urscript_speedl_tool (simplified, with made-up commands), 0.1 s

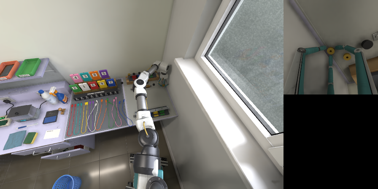R 254 981 783, 14 99 4, -66 7 75, 37, tips 0 -25 200, 21 12 199, -22 12 200. Base. Head -84 56. Camera 996, 0 83 55, 100 0 0

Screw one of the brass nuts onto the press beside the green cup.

speedl(in_tool([0.000, 0.000, 0.000, 0.00, 0.00, 0.00]), a=5)
rq_move(214)
set_thumb([0.000, 0.020, 0.000])
set_index([-0.021, -0.010, -0.001])
set_middle([0.020, -0.010, 0.000])
set_base([0.000, 0.000, 0.00])
set_head([0.00, 0.00])
